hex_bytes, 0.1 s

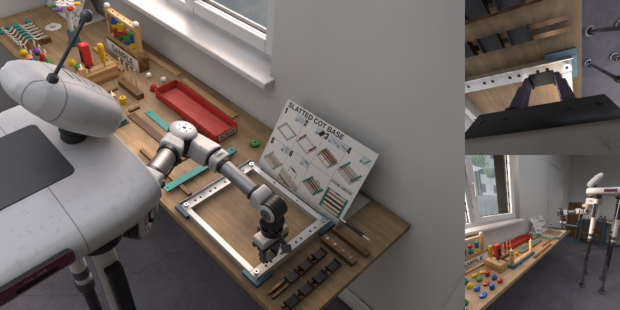R 122 1238 865, 0 100 0, -75 0 -66, 46. Base. Camera 1310, 0 68 73, 100 0 0

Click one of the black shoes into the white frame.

7FD7FF873800800800AB4800800800
